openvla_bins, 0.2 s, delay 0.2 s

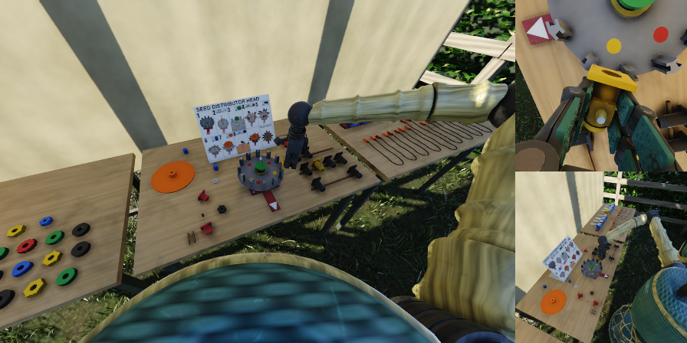R 147 -42 762, 0 67 75, 14 -74 66, 27. Base. Head -4 48. Camera 1492, 0 -67 -74

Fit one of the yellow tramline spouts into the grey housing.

128 132 133 128 128 128 39 128 128 128 128 128
